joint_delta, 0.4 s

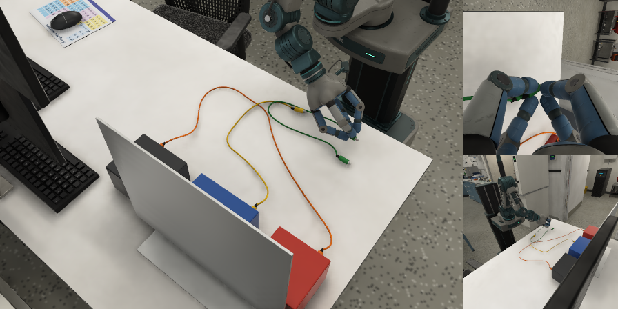R joints 10 -9 21 136 -53 12 -28, 494 229 74, 4 78 -62, 71 42 56, 12, tips 0 -19 157, 12 0 155, 0 12 155, -18 0 157. Torso joints 539. Camera 1213 536 994, -41 -42 -81, -68 73 -4

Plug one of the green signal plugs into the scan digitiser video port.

R541521250562504568643488t500505498i496500497m500495497r509500495
